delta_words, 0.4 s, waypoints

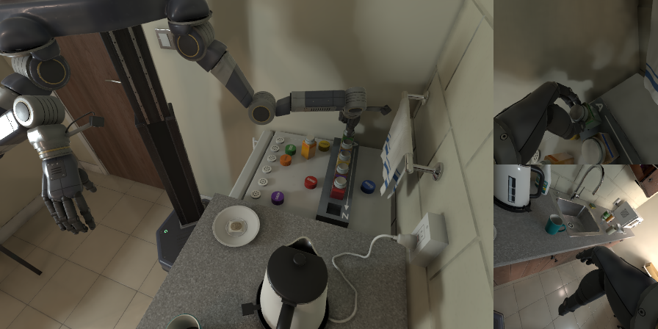R -413 489 371, 0 100 0, 32 0 -95, 96, tips 15 -12 123, 21 106 124, 4 106 125, -13 107 122, -28 104 102. L 370 673 834, 0 100 0, -35 0 -94, 32, tips 15 -23 124, 24 -70 126, 6 -69 125, -10 -43 56, -22 -42 51. Base. Camera 791, -5 71 71, 100 7 0

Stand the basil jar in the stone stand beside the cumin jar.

R right 0 tipaway 0 L down 8 cw 1 close 15t502478494i499511497m501509497r500501500l501500500 B500500500
